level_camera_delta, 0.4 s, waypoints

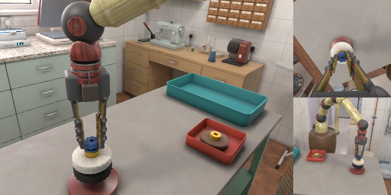R -118 343 455, 1 100 0, 93 -1 38, 31. Camera 501, 3 43 90, 100 -6 0

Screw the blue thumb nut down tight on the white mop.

R501500500500546500469
